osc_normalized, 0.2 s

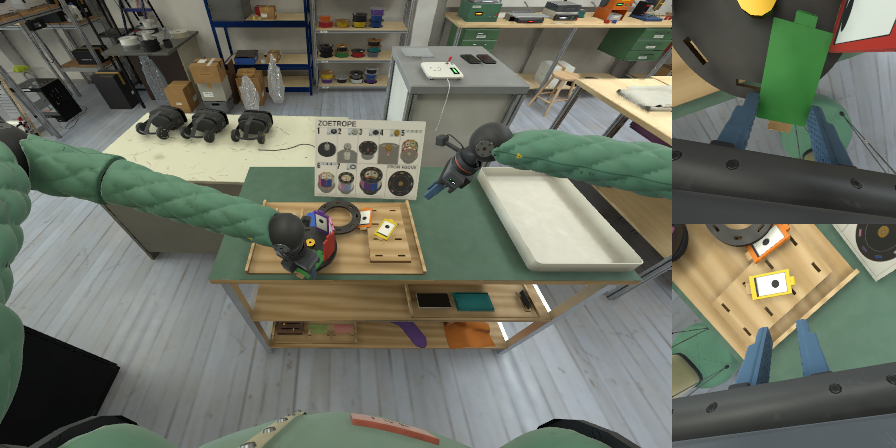R 730 -278 228, 21 36 -91, 87 -50 0, 26. L 549 95 88, 15 -9 -98, -52 -85 0, 51. Base. Head 0 48. Camera 143 -2 744, 66 1 -75, 1 -100 0

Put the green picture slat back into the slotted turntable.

[0.001, 0.003, 0.004, 0.000, 0.009, -0.007, 0.52, -0.027, 0.056, 0.055, 0.000, 0.000, 0.000, 0.25, 0.000, 0.000, 0.000, 0.000, 0.000]
